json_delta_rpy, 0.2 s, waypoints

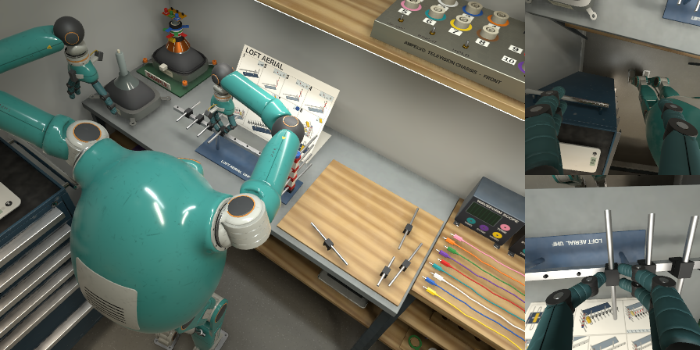R 477 87 143, 0 2 -100, 14 99 2, 15, tips 0 -17 145, 12 15 147, -12 16 146. L 215 377 334, 0 0 -100, 0 -100 0, 126, tips 0 75 145, 12 -74 147, -12 -74 147. Base. Camera -402 -456 1186, 57 24 -78, 46 -89 6

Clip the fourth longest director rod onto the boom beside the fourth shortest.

{"right": {"position": {"x": 0.0, "y": 0.0, "z": -8.0}, "rotation": {"roll": 0.4, "pitch": 0.3, "yaw": 0.5}, "grip": 0.00, "thumb": {"thumb_x": 0.0, "thumb_y": 11.3, "thumb_z": -4.3}, "index": {"index_x": 0.0, "index_y": -7.6, "index_z": -2.7}, "middle": {"middle_x": 0.0, "middle_y": -7.5, "middle_z": -2.7}}, "left": {"position": {"x": 0.0, "y": 0.2, "z": -0.6}}, "base": {"forward": -0.1, "left": 0.2, "turn_left": 0.0}}
